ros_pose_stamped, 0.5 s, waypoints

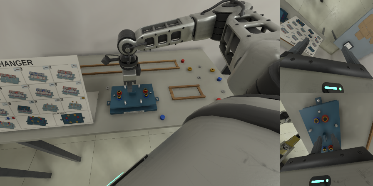R 409 -211 933, 2 3 -100, 88 -48 0, 30. L 410 368 1353, 0 0 -100, 0 100 0, 110. Base. Head -36 52. Camera 100 -44 1330, 50 -36 -79, -59 -81 0
right_pose: {position: {x: 0.4087, y: -0.2109, z: 0.9325}, orientation: {x: -0.860, y: -0.510, z: -0.017, w: 0.010}}
right_gripper: {position: 0.0298}
left_pose: {position: {x: 0.4103, y: 0.3679, z: 1.3525}, orientation: {x: 0.000, y: 1.000, z: 0.000, w: 0.000}}
left_gripper: {position: 0.1100}
base: {forward: 0.0000, left: 0.0000, turn_left: 0.000}
head: {pan: -0.630, tilt: 0.909}

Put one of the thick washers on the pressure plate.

right_pose: {position: {x: 0.5201, y: -0.1655, z: 0.9215}, orientation: {x: -0.778, y: -0.604, z: -0.135, w: 0.109}}
right_gripper: {position: 0.0398}
left_pose: {position: {x: 0.4108, y: 0.3679, z: 1.3525}, orientation: {x: 0.000, y: 1.000, z: 0.000, w: 0.000}}
